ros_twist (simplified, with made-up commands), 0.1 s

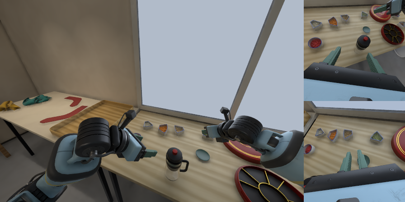R 672 -168 202, 67 24 -70, 34 -94 -1, 19. L 478 105 252, 58 -44 -69, -60 -80 0, 80. Base. Camera 212 21 579, 88 20 -44, 22 -97 0

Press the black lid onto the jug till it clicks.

finished: true
